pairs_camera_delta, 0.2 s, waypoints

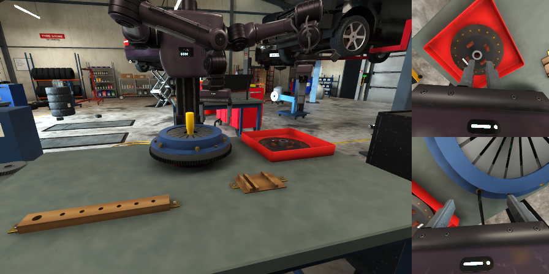R 38 -67 784, 2 94 34, -95 -9 31, 96. L 351 -138 732, 1 96 29, -45 27 -85, 20. Base. Camera 1135, -1 -96 -29

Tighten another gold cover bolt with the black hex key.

R: position x=+14 y=+0 z=+1 rotation rx=-0.8 ry=+0.1 rz=-0.4 | L: position x=-1 y=+0 z=+0 | base forward=+0 left=+0 turn_left=+0.0
